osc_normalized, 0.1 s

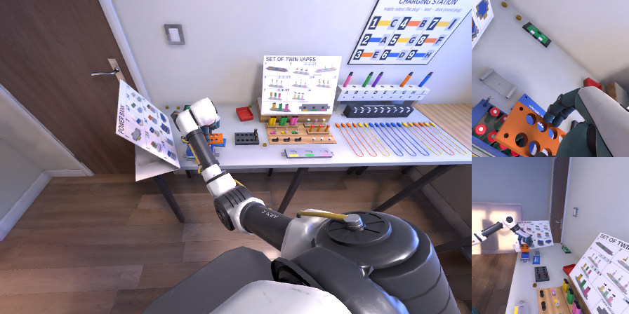R 625 -253 131, 1 -1 -100, 87 -49 1, 41, tips 14 19 124, 23 74 125, 6 77 126, -10 43 57, -22 42 52. Base. Head -32 47. Camera 77 -45 646, 55 -36 -75, -53 -85 2

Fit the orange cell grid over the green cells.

[0.027, 0.049, -0.020, 0.000, 0.000, 0.000, 0.45, 0.000, 0.000, 0.000, 0.000, 0.000, 0.000, 0.000, 0.000, 0.000, 0.000, 0.000, 0.000, 0.000, 0.000, 0.000, 0.000, 0.000, 0.000, 0.000, 0.000]
